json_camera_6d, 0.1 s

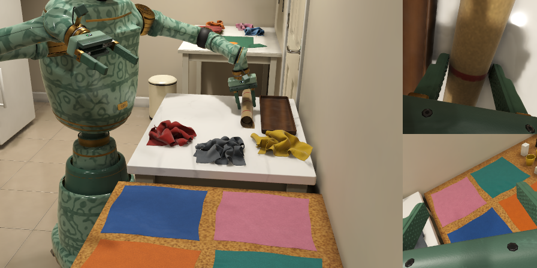R -206 -174 1138, 80 53 -27, -49 33 -81, 110. L 185 -119 1873, 20 91 37, -98 15 16, 51. Base. Camera 1461, 2 -92 -38
{"right": {"position": [-0.206, -0.174, 1.138], "rotation": [0.342, -0.780, -0.524, -0.489, 0.329, -0.808], "gripper": 0.110}, "left": {"position": [0.185, -0.119, 1.873], "rotation": [-0.093, 0.390, -0.916, -0.976, 0.148, 0.162], "gripper": 0.051}, "base": [0.000, 0.000, 0.000]}

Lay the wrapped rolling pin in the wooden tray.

{"right": {"position": [-0.206, -0.174, 1.137], "rotation": [0.342, -0.780, -0.524, -0.489, 0.329, -0.808], "gripper": 0.110}, "left": {"position": [0.185, -0.119, 1.873], "rotation": [-0.092, 0.390, -0.916, -0.976, 0.149, 0.161], "gripper": 0.034}, "base": [0.000, 0.000, 0.000]}
